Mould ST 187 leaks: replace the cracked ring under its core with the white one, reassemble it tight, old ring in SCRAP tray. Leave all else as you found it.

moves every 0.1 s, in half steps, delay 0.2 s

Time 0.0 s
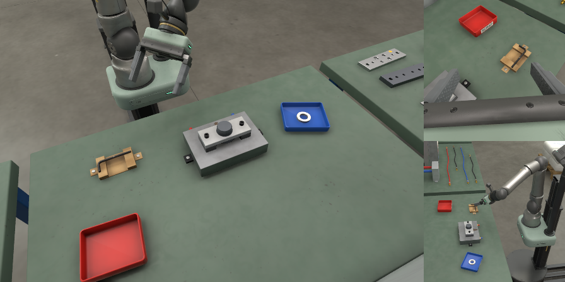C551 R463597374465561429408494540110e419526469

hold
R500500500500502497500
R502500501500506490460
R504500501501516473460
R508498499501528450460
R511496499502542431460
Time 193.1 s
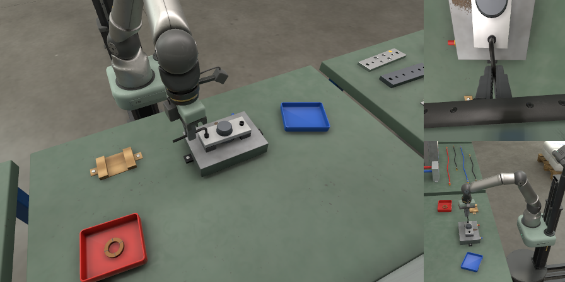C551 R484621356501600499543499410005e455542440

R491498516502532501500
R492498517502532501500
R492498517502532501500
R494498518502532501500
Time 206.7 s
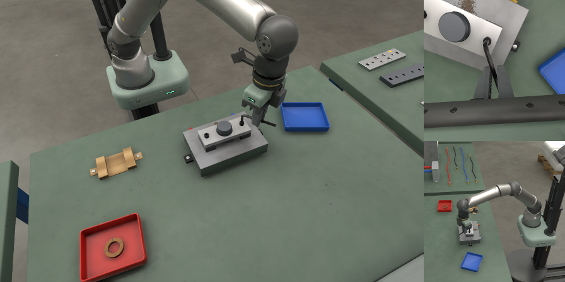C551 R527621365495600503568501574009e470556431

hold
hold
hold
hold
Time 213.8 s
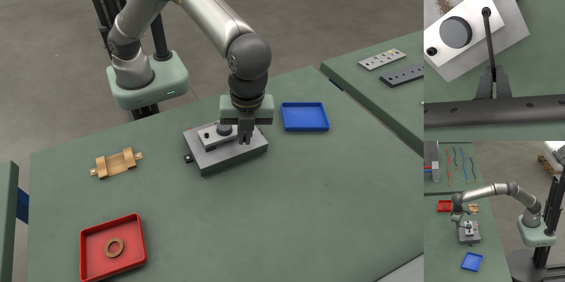C551 R517622350502600500600498492005e468556428

R468496506501522506500
R468496506502522504500
R468496506502522504500
R470496507502522504500
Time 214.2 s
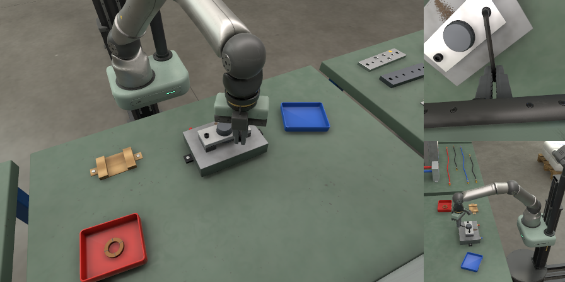C551 R514622351502600499598498479005e468554430

R468496508502522504500
R468496508504522505500
R470496510504522505500
R470496512502522504500
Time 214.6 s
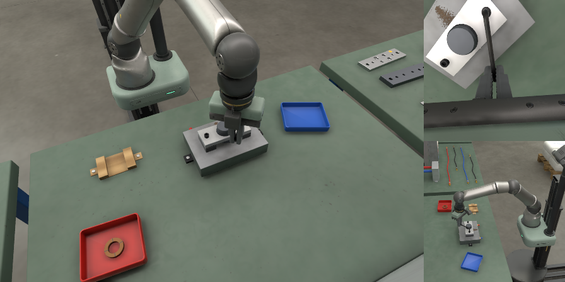C551 R512622351502600499594498467005e467553431

R469496511502522504500
R471496511505520504500
R473496512505518504500
R473496512502518504500
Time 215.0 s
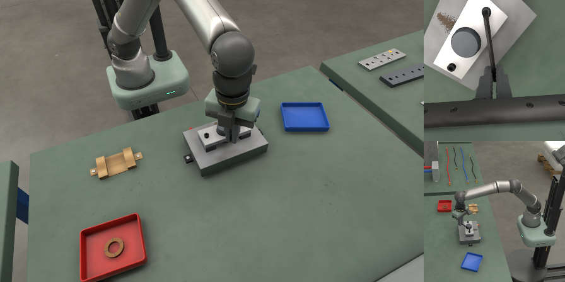C551 R510622352502600499590498457005e466552432

R473496512502516504500
R475496513504516505500
R472496514504516505500
R471496515504516505500
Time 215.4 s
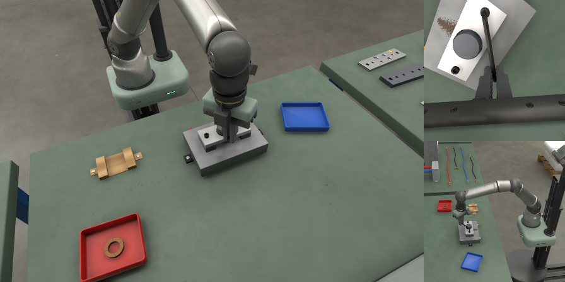C551 R509622353502600498586497449006e466551434

R496496502500496500500
hold
R495496504
hold
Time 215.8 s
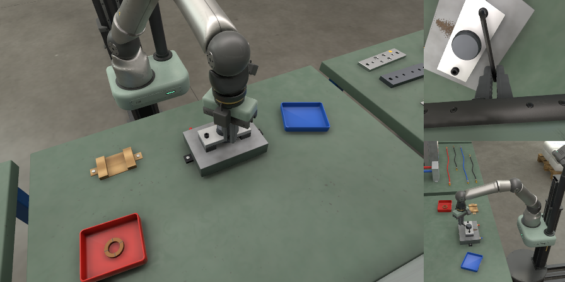C551 R509622352503600498587496451006e466551433

hold
hold
R496496502503498502500
R499496502505490504500
R503496500506484502500
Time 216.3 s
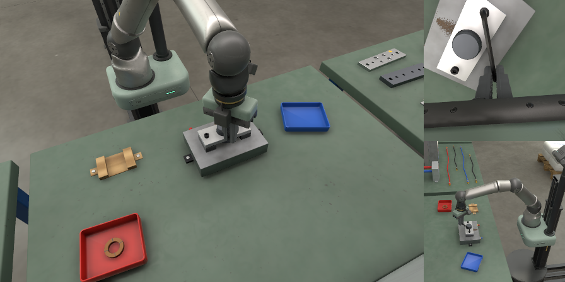C551 R509622352503600499588497453006e466551433

R505498496506480502500
R505498496504484501500
R502498497504490501512
R498498499502494501500
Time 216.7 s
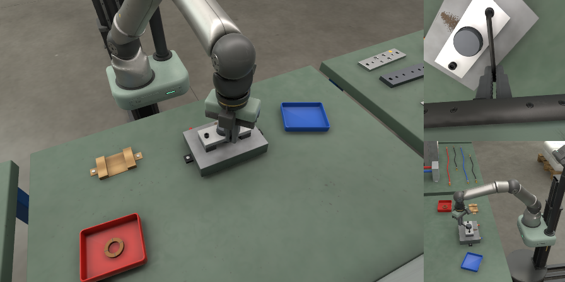C551 R510622352501600503593500464005e467554430

R498498499
hold
hold
hold
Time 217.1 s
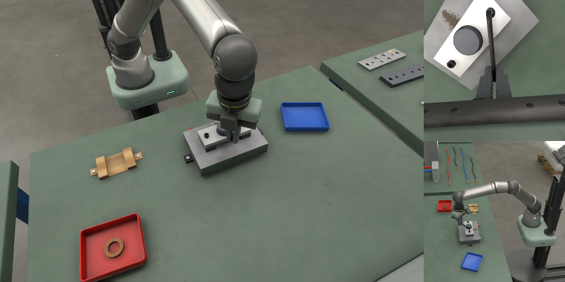C551 R510622352501600504594501466005e467554429

hold
hold
hold
R502498501495500496500
R502496504492500491500
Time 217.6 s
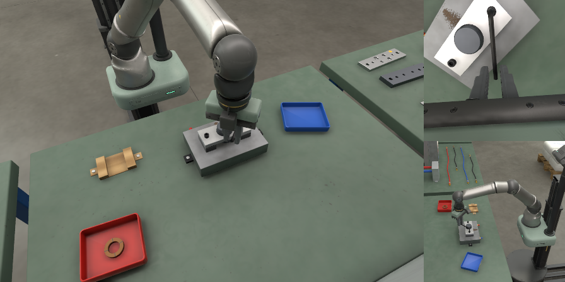C551 R510622352500600503594501466017e467554429

R504496508493500477500
R507502510494500462500
R505500514491502453500
R509498517487502447500
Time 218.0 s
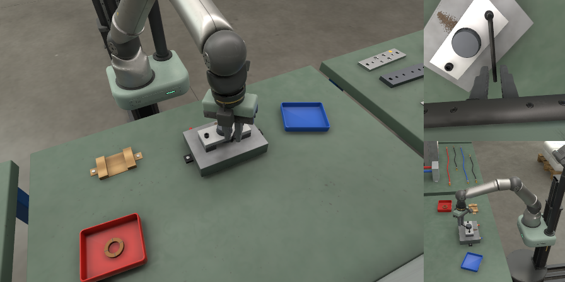C551 R511622353517598498593483467017e460547434

R509496517485504448500
R509494517483504447500
R508494519481502445500
R505494516483502447500
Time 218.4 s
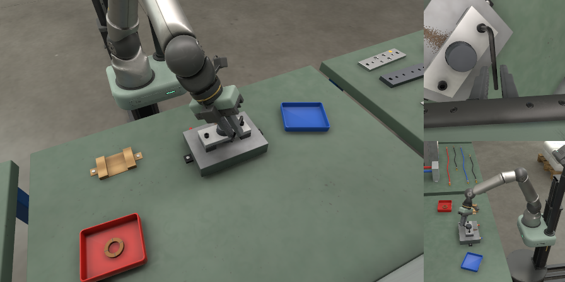C551 R513621357554583486577445469017e445537440

R505496516485502453500
R503496512486504459500e480496500
R504496508489502471500
R503496502494500485500
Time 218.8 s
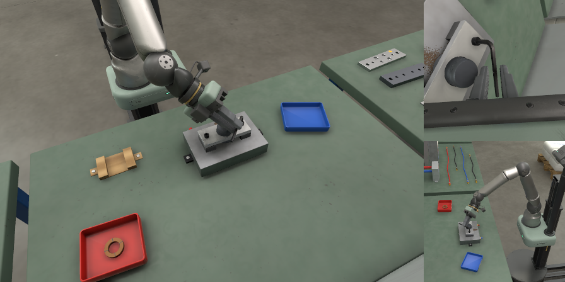C551 R514620361579557476552418476017e436534441

R500498500
hold
hold
R503500500
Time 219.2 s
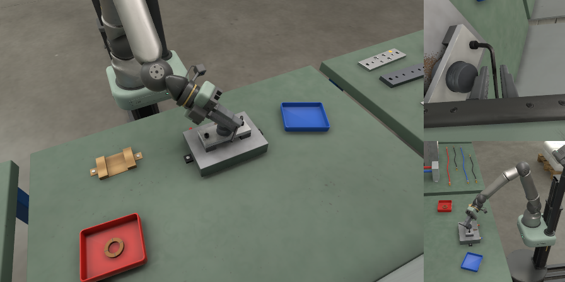C551 R514620361582551474546414479017e435534441

R504502501500502500500
R504502501
R503502500
hold
hold
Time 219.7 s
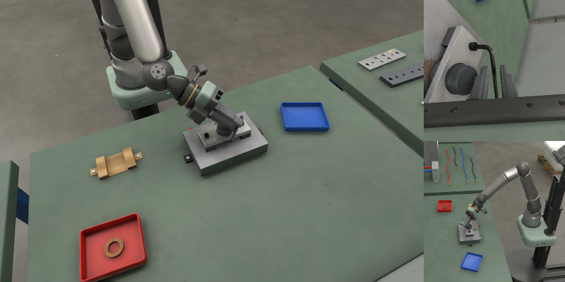C551 R515620361582551473546414478017e436534440

R500500500500500500483
hold
hold
hold
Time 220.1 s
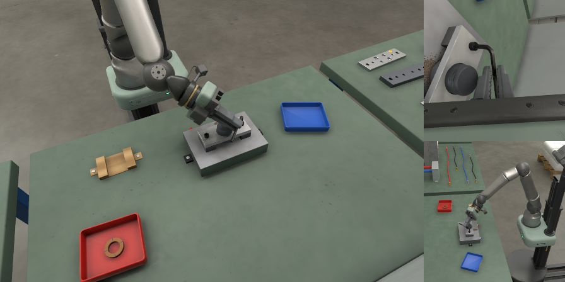C551 R515620361582551473546414478006e436534440

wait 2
R502496501497500500500
R500494503494500501500
R500492503
R500492500
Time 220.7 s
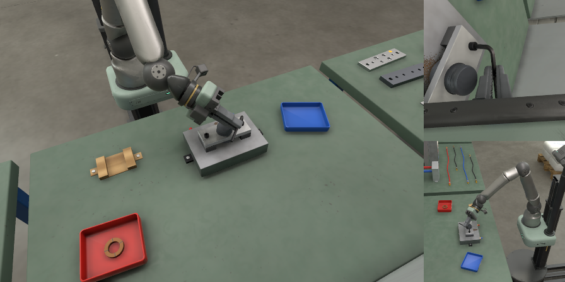C551 R515620361582551472547414480005e436534441

R500484500
R497474500
R493472500496498502500
R484474498488494506500
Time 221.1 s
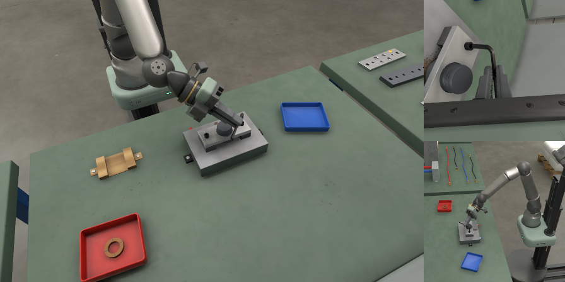C551 R515616361582550472547414481005e434533443

R461478495474486518500
R435480493458478531500
R415484493447468540500
R403492491442460546500
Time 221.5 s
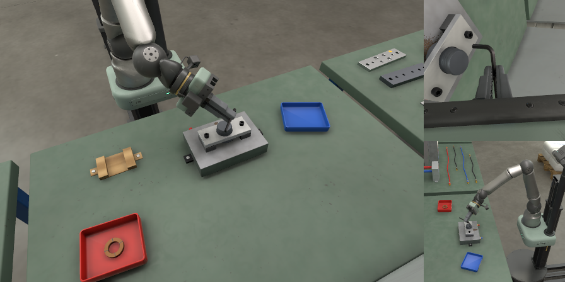C551 R507611361577556470559419502005e430530448

R399504491442458549500
R400514489443456552500
R400522489447452553500
R397532489451450554500
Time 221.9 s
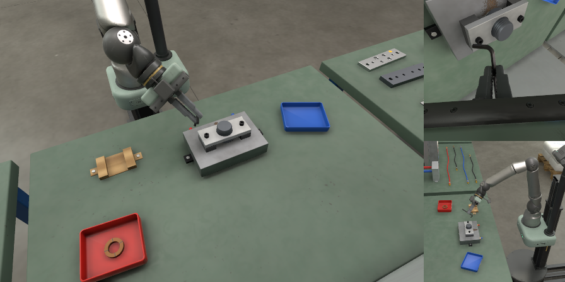C551 R485611359565568465573457553005e423528455

R399540491453448555500
R399544491453448555500
R399550491457446556500
R397554489462444556500
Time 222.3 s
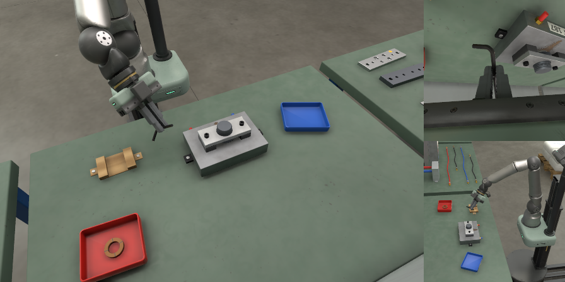C551 R462619357548578461552511585005e420528457

R397560489466442557500
R399560491471442558500
R410554492474446553500
R424548494480456545500
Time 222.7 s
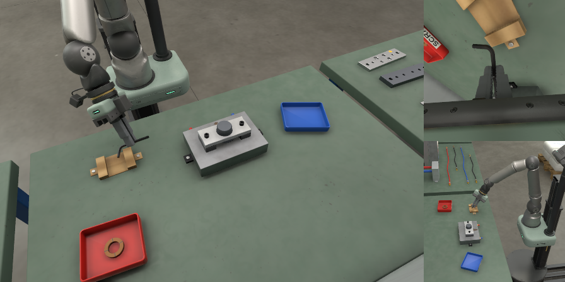C551 R440632355531585457499546589005e419528453

R450536497487470530500
R476524499493484515500
R491518498498494506500
R498516499
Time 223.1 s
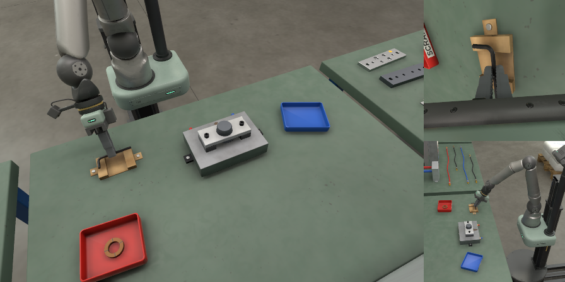C551 R428640354521586454467550580005e419529449

R500512500
R500506500
R500504500
R502504501500500500510
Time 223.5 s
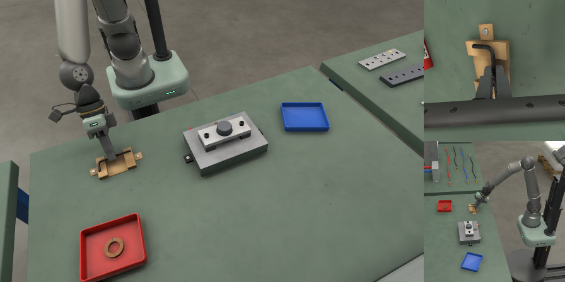C551 R428643354520586454466550579005e419530447

R502504501500500500507
hold
hold
hold
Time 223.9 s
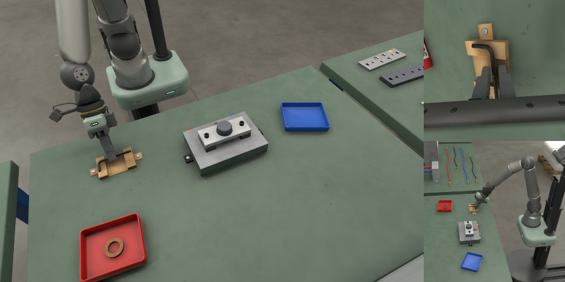C551 R428643354520586454466551579012e419530447

R501502498
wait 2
R498490506
R494478511500500500540
R494468511500500500540
R498464506501500498533
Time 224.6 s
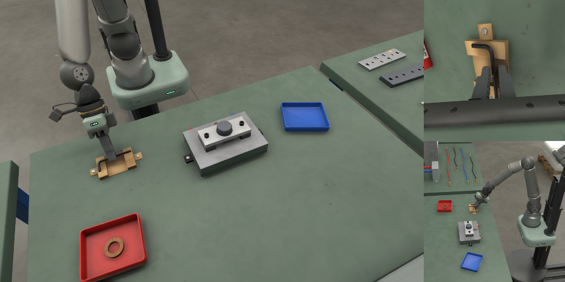C551 R427641355520586454466550579013e418529450

R501450498
R503434492
R504426491
R504430491
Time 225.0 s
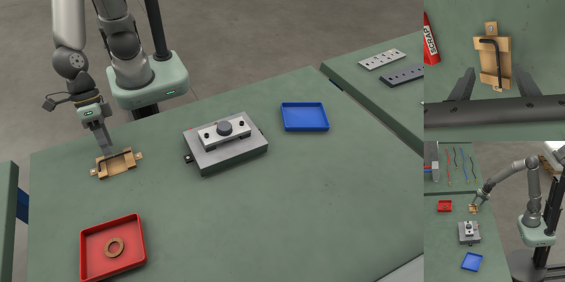C551 R427631356521586454466550580060e417527457

R503450492
R501474496
hold
R501498498
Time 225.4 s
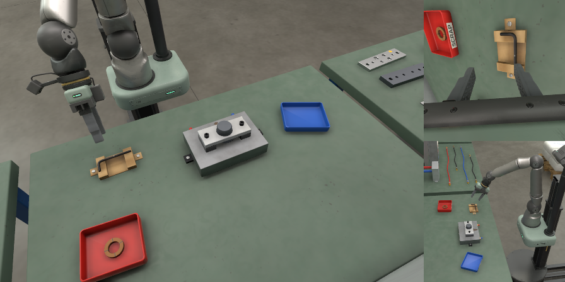C551 R428619354520587454466550580060e416527462

hold
R500500500
hold
hold
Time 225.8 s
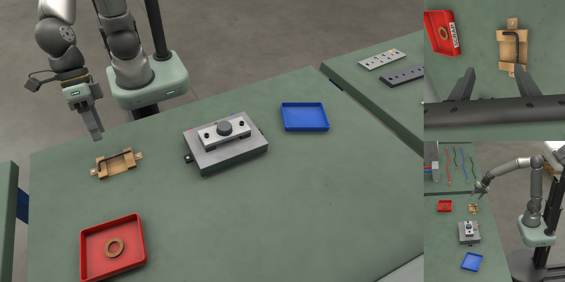C551 R428618354521587454466550580060e416527462

hold
hold
hold
hold
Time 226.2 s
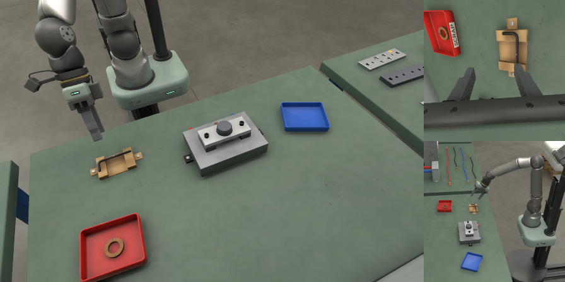C551 R428618354521587454466550580060e416527462

hold
hold
hold
hold
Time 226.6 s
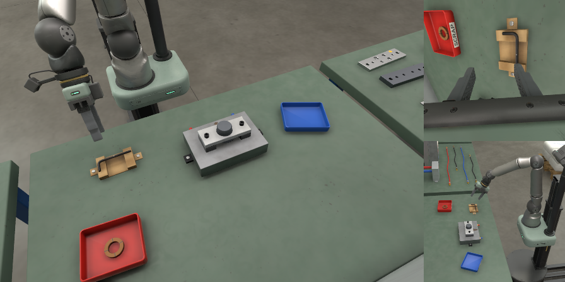C551 R428618354521587454466550580060e416527462

done
